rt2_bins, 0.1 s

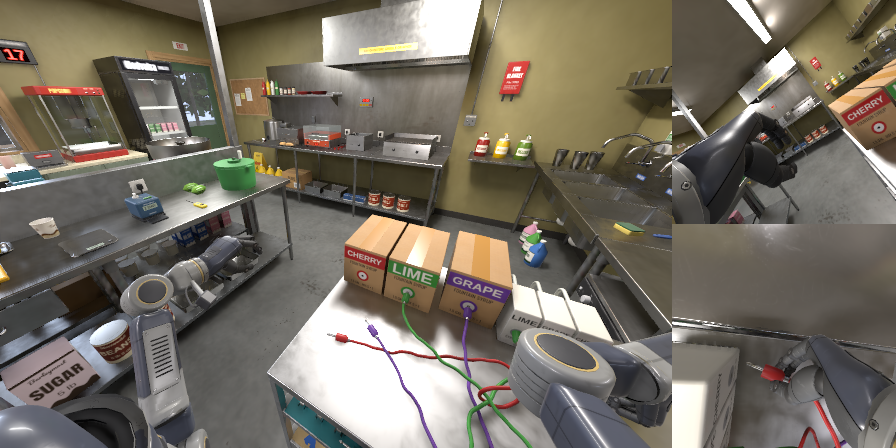R 568 -435 63, 43 50 -75, -46 -59 -66, 10, tips 20 33 125, 23 62 128, 6 55 125, -10 43 55, -22 42 51. L 505 408 258, 70 -11 -70, -70 10 -71, 29, tips 15 -25 125, 24 -69 126, 7 -69 125, -10 -40 66, -22 -39 59. Base. Camera 120 31 639, 82 29 -49, 33 -94 0

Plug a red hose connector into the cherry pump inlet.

0 128 128 128 128 124 132 255 128 128 128 128 128 128 128 128 128 128 128 128 128 128 128 128 128 128 128 128 128 177 128 128 128 128 128 128 128 128 128 128 128 128 128 128 128 128 128 128
